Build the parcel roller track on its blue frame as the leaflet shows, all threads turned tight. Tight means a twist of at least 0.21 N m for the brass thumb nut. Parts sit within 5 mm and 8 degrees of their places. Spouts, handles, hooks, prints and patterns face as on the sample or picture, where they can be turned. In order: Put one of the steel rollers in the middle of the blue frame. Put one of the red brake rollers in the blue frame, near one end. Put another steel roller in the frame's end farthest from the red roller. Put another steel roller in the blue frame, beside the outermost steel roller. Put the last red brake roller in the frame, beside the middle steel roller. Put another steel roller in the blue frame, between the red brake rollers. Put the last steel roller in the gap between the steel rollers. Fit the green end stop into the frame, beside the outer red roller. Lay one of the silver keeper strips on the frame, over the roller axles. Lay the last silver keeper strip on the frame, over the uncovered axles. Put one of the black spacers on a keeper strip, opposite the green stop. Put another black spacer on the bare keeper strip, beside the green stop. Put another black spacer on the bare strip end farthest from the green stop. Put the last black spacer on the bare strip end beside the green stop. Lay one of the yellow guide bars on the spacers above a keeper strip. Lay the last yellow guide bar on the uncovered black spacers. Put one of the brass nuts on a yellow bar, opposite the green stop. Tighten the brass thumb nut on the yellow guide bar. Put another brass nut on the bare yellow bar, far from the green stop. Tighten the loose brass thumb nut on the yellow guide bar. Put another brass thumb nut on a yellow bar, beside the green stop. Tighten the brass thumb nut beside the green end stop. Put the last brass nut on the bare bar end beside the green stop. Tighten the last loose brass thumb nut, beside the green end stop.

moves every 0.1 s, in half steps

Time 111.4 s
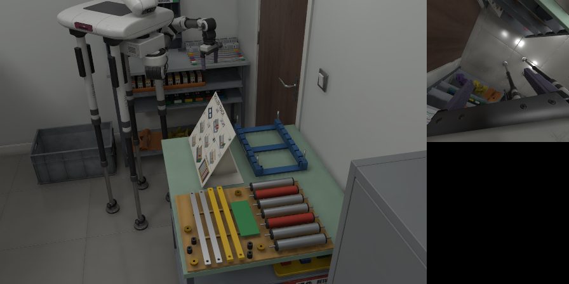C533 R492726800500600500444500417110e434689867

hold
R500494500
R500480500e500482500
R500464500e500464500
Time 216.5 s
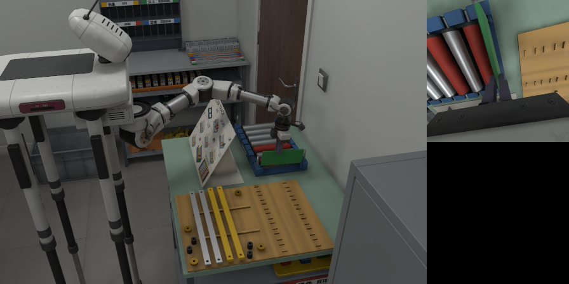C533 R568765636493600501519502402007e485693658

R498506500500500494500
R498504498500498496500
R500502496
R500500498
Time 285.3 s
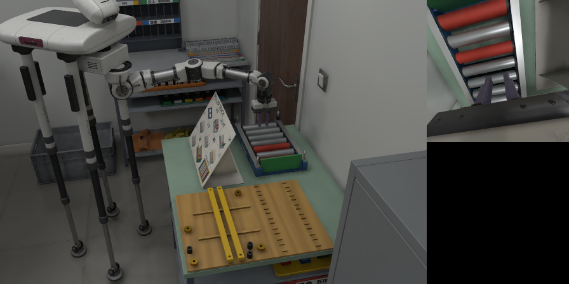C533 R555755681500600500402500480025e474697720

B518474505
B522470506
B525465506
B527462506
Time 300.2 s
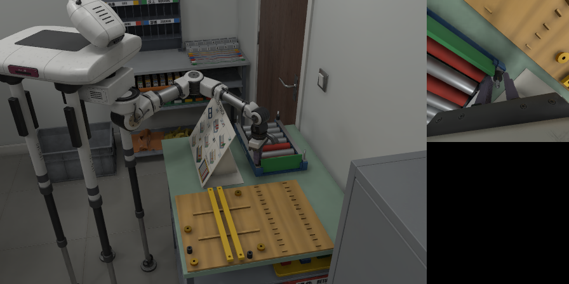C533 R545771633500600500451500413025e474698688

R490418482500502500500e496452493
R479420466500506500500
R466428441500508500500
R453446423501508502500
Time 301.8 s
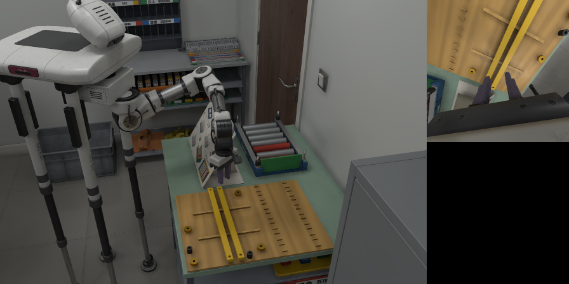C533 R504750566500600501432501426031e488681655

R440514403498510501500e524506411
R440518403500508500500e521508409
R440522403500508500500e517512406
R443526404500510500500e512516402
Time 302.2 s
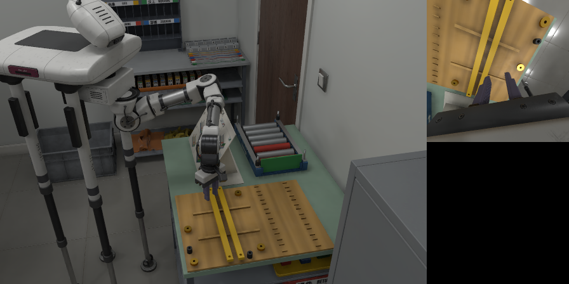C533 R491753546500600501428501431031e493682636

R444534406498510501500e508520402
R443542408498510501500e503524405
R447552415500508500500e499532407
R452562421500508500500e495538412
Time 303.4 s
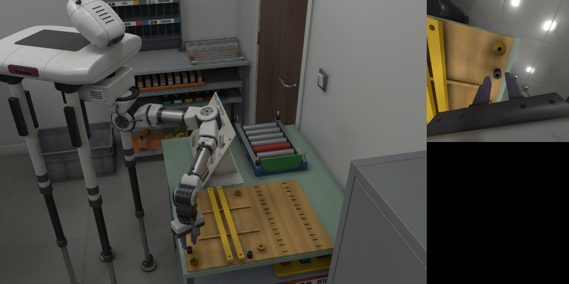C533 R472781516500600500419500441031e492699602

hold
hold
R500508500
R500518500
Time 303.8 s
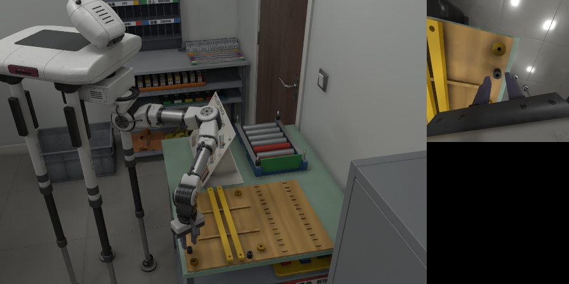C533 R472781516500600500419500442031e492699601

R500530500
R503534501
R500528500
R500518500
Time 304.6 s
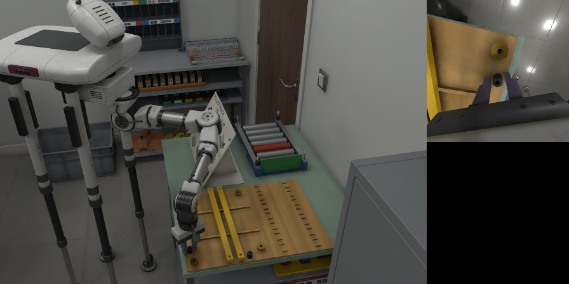C533 R472789516500600500419500442031e492704601

hold
R500500500500500500500
hold
hold
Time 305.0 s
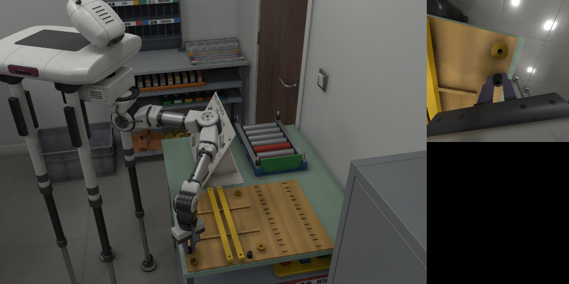C533 R472789516500600500419500442018e492704601

hold
hold
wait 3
R501486502e499484503
R504470503
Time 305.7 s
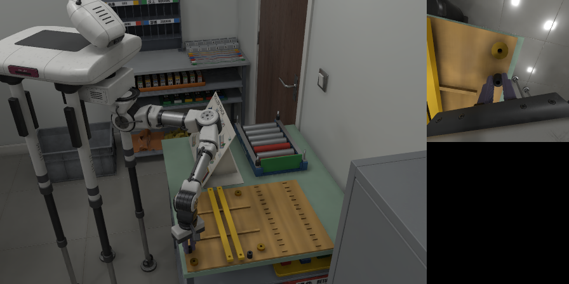C533 R472787516500600500419500442018e492703601

R509444509
R519424517
R535416531500498500500e506452545
R550420546e507450558
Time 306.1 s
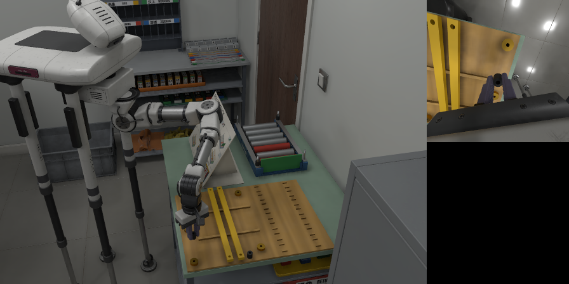C533 R476774519500600500419500441018e493695607

R562432559e507460571
R569446567e507472579
R572456572e503476580
R570462578500498500500e500480580
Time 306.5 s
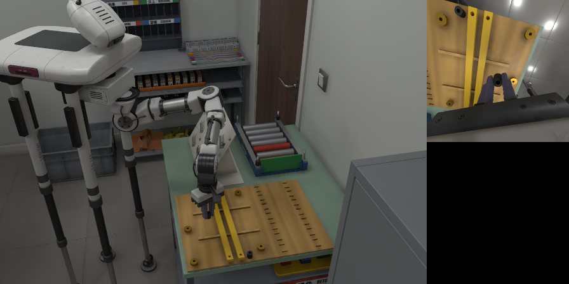C533 R492761535500600500419500441018e494688623

R572466581e497484582
R571470584e494488581
R569476588e490490578
R567480589502498499500e487490576
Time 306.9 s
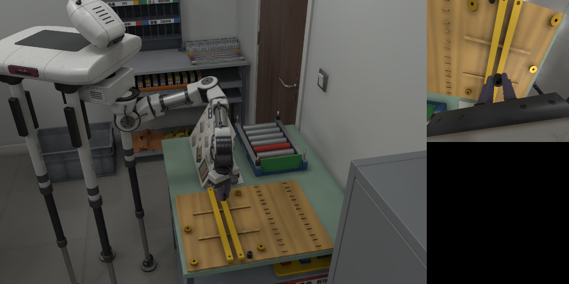C533 R507755552500600500420500440018e493685640

R565480590e484492575
R563480593e482494571
R559484595501498502500e479496571
R556488597e477498570
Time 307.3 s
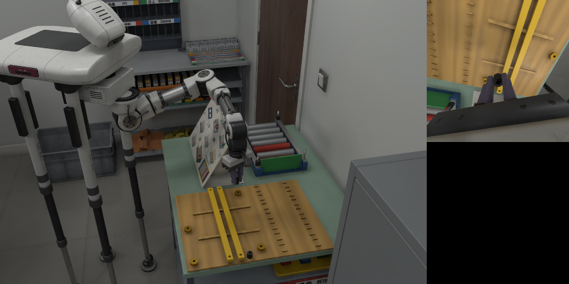C533 R519751572499600500421500439018e489684655

R552488599500498500500e473496567
R549488601
R545488603
R543490604e469502560
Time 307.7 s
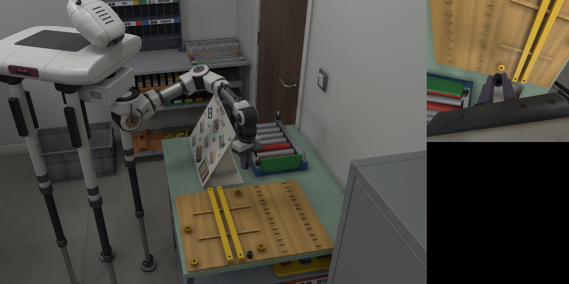C533 R529749593500600500421500439018e484684669

R538494607e466498558
R532494608502498499500e463498557
R530494609e464502551
R528494610500498500500e463502550
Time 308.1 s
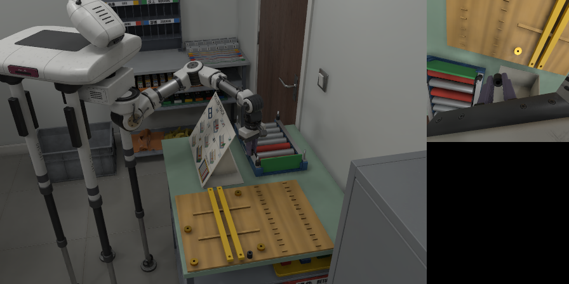C533 R537747615500600500422500438018e476684681

R524496610e462504548
R518496611e460504547
R513496611e457506546
R508498614500498500500e459502541
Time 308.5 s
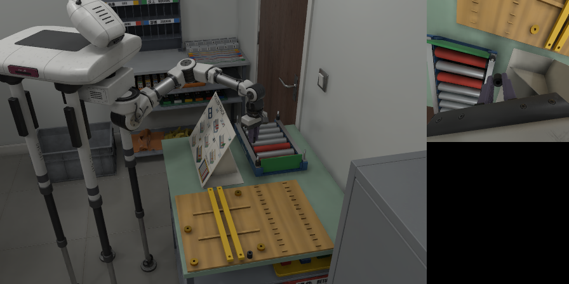C533 R540747638500600500422500438018e468685691

R505498613
R504498614
R503498613502498499500e461506533
R500500612e464504529
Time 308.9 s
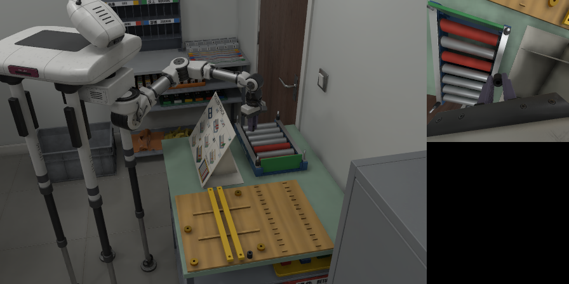C533 R541746662500600500423500436018e459687699

R495500612e463504527
R491502612e463508527
R486502612500498500500e462506526
R482504613e461504524
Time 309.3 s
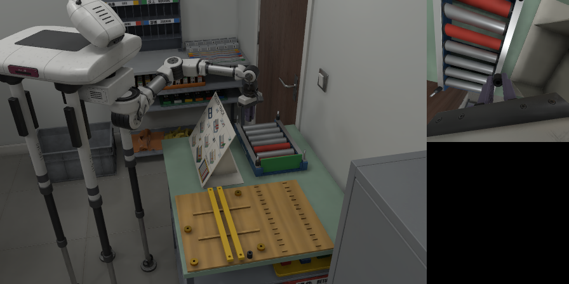C533 R539747685500600500423500436018e451688705

R477506611
R474508610
R473512608
R472516607501498502500e469510515
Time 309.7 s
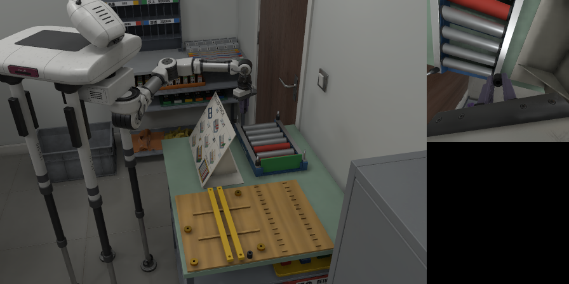C533 R534749708499600500423499436018e443691709

R470524603e475514513
R471532593502498499500e475516513
R478534567
R485528543
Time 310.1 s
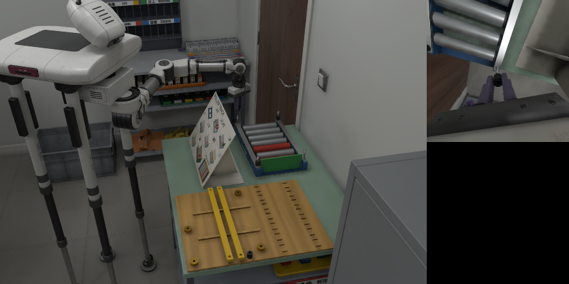C533 R529754724499600500424500435018e439694712

R494518519
R498508505
hold
hold
hold
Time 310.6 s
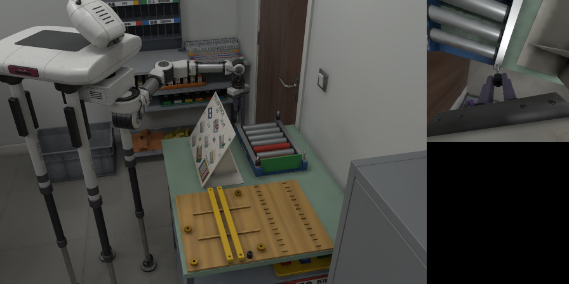C533 R528757727500600500424500435018e438696713

Re504476495
Re508452489
Re509438484
R501500497e513442482
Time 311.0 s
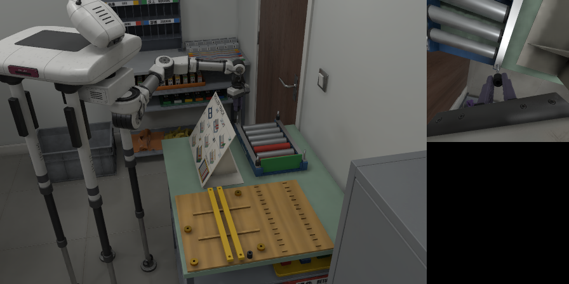C533 R528757726499600501424500435018e439688711

Re514446479
Re514448476
hold
Re507484492
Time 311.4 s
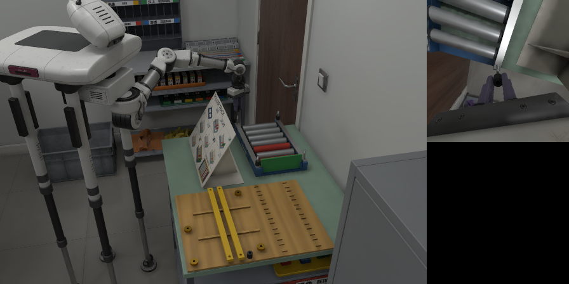C533 R528756726500600501424500435018e441678706

hold
hold
hold
R499508503
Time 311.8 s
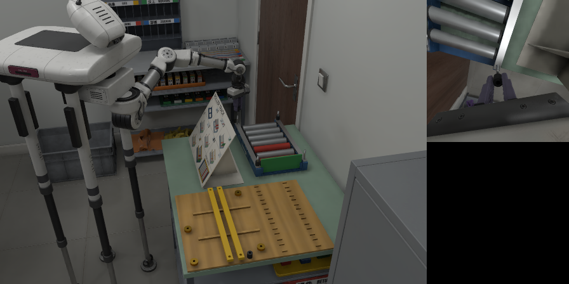C533 R528756726500600500424500435018e442677706

R499518503e500520509
R499528503e499532514
R500532500
R500528500
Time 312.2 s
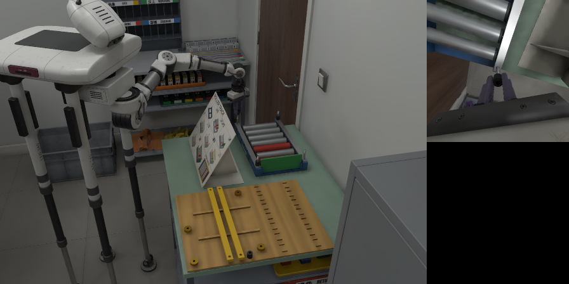C533 R528762727500600500424500435018e441682708

R498522501
R500514500
R500508500
hold
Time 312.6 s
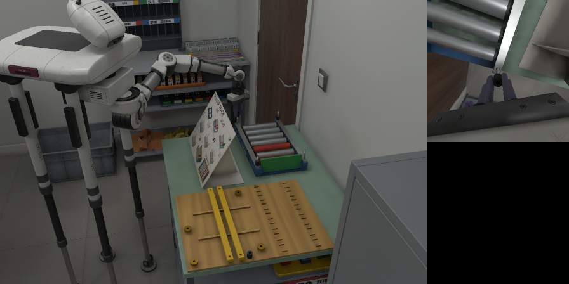C533 R528765727500600500424500435018e441684709

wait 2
R500508500
R500514500
R500518500
R500514500
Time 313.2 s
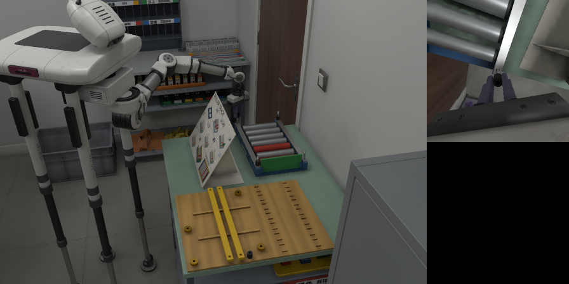C533 R528767727500600500424500435018e442685709

R499510498
R501504497
R502502499
R503502501
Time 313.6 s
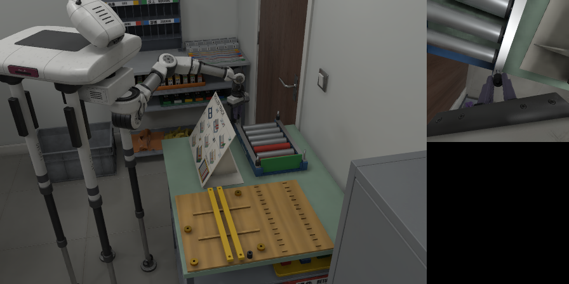C533 R528768727500600501424500435018e442686709

R501502502
R497502504
R496504502
R497504499
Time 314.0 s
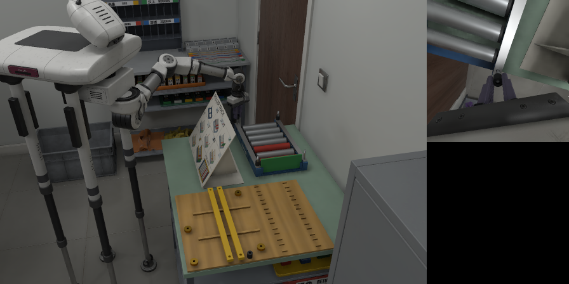C533 R528769727500600500424500435018e441686709

R499504498
R502504499
hold
hold
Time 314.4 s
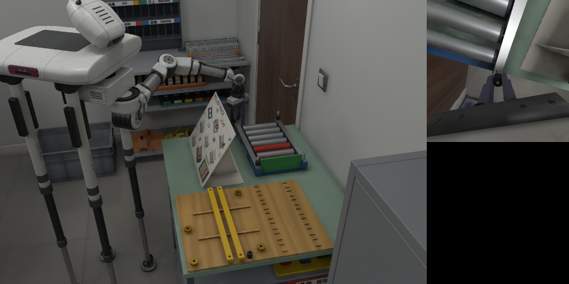C533 R528769727500600500424500435018e442687709

hold
R500508500
R500518500
R500530500e509510500
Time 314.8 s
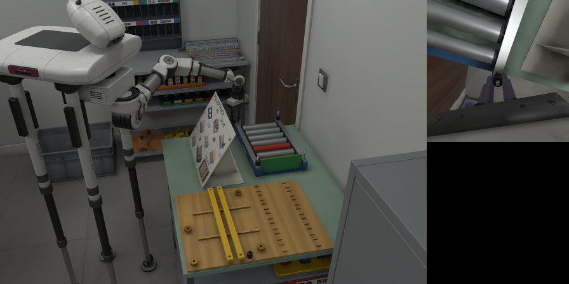C533 R528772727499600500424500435018e442688709

R500534500
R500526500
R500516500
hold
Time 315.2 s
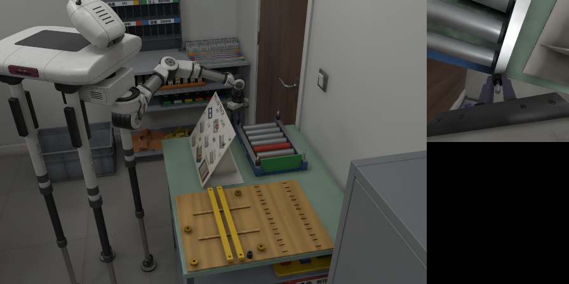C533 R528777727500600500424500435018e443690709

hold
hold
R500500500500500500510
R500500500500500500507
hold
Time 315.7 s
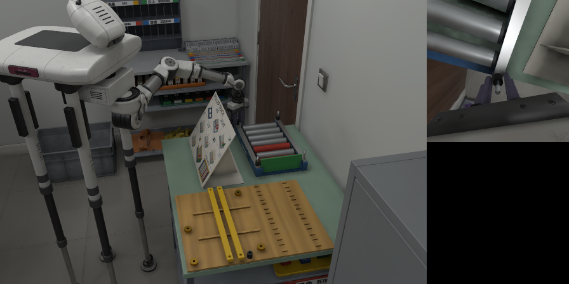C533 R528777727500600501424500435028e443690709

hold
hold
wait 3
R500486500
R500470500
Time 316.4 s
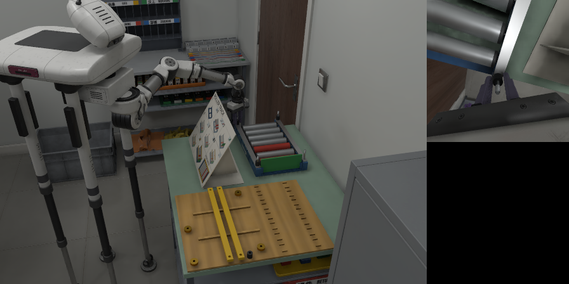C533 R528776727499600500424500435025e443690709

R501448497
R504438491501498502506e501464490
R514440467501496502500
R526454440498494501500
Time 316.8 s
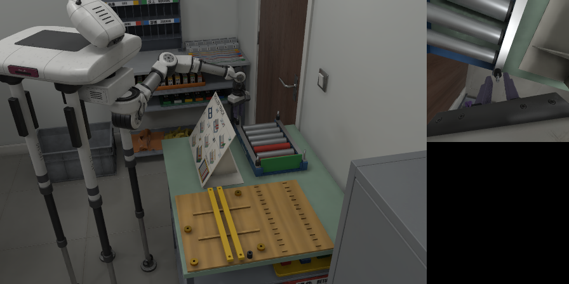C533 R529764724499600501425500434025e442683708

R535472415498492501500
R541486400500490500500e530496484
R543494392500488500500
R539498392500488500500
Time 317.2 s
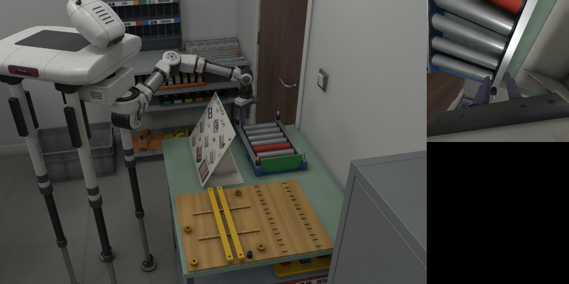C533 R537761705499600501430500429031e448681704

R538498390500488500500
R535500389500488500500e543490467
R530500388500490500500e541498471
R525500388500490500500e539512476
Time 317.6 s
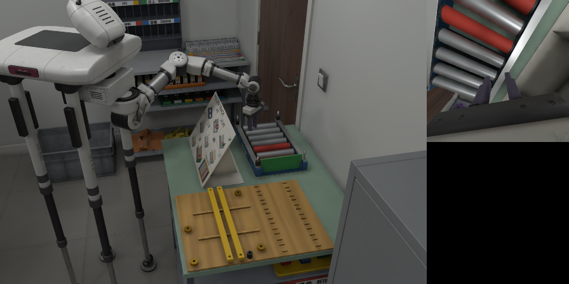C533 R544760682499600501436500423031e457680698

R523500387499488498500e540510473
R523502387499488498500e544502464
R523500387500490500500e547496456
R522500385498490501500e548496451
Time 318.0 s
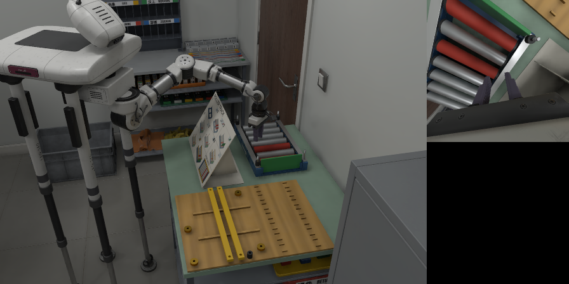C533 R548760661500600501442501419031e466681691

R519500385498488501500
R515502387500488500500
R510502385500488500500e544502446
R507504384500488500500e541496441
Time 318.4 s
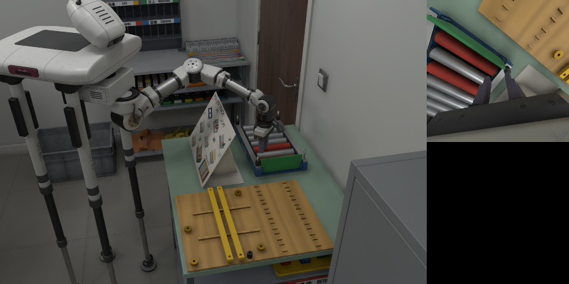C533 R551761634499600501450500414031e476681680

R505502385499490498500e540498439
R503504384499490498500e537502439
R498504385500488500500e537504434
R496504384500488500500e535504431
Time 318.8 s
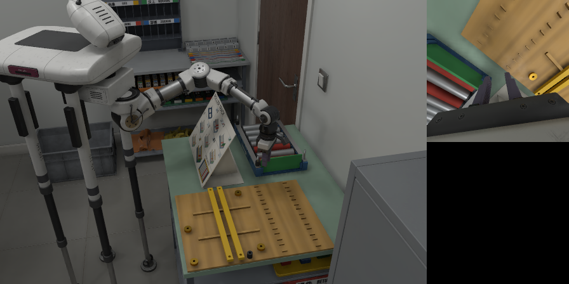C533 R552761610500600501457501410031e484681667

R494504385500490500500e532508430
R492506386500490500500e529508427
R488506386500488500500e525506425
R485506385499488498500e522506424
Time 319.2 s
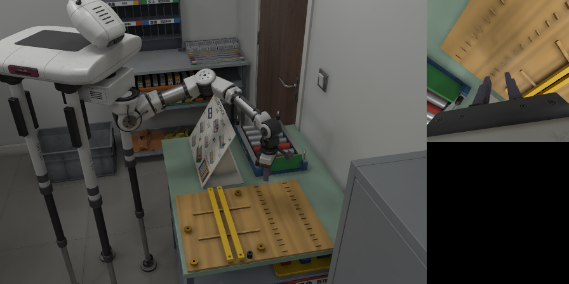C533 R550763586500600501464501407031e490683651

R481508387497488499500e519508423
R480510388498488501500e516512421
R477512387500490500500e514518417
R474510386500490500500e508516416
